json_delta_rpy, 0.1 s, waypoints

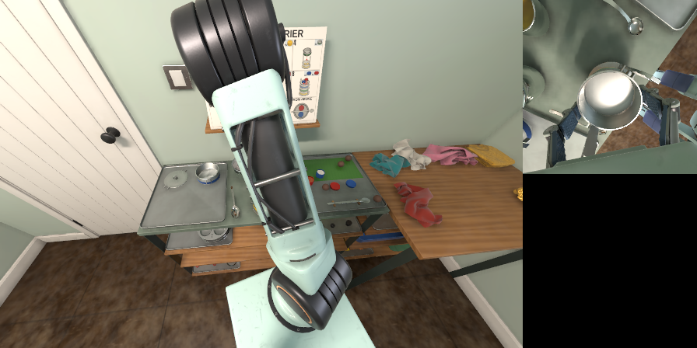R 391 -57 84, 0 0 -100, -86 -52 0, 114. Base. Head -20 48. Camera -7 108 689, 63 -23 -74, -34 -94 0

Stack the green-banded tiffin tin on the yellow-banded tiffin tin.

{"arm": {"position": {"x": -1.0, "y": -2.8, "z": -1.0}, "rotation": {"roll": 0.2, "pitch": -0.2, "yaw": 0.0}, "grip": 0.75}, "base": {"forward": -0.1, "left": -0.4, "turn_left": 0.0}, "head": {"pan": 0.5, "tilt": -0.2}}
